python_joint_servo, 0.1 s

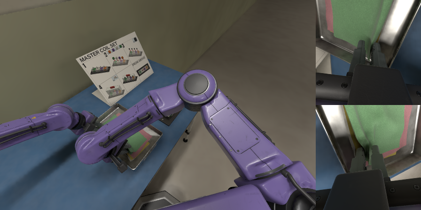R joints 104 -11 69 96 -56 -106 96, 369 76 48, 28 -32 -91, 61 -67 42, 15. L joints 114 60 50 116 -75 -50 -73, 504 198 47, 28 -32 -91, -61 67 -42, 15. Torso joints 743. Base. Head -12 50. Camera 125 -16 605, 63 -13 -77, -21 -98 0
right.servo_j([1.823, -0.185, 1.207, 1.680, -0.974, -1.855, 1.675])
right.gripper.move(0.015)
left.servo_j([1.993, 1.051, 0.874, 2.022, -1.317, -0.881, -1.272])
left.gripper.move(0.015)
torso.move(0.743)
base.move(0.000, 0.000, 0.000)
head.move(-0.211, 0.874)

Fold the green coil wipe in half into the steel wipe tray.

right.servo_j([1.828, -0.186, 1.210, 1.681, -0.968, -1.857, 1.677])
left.servo_j([1.999, 1.059, 0.874, 2.027, -1.311, -0.887, -1.276])
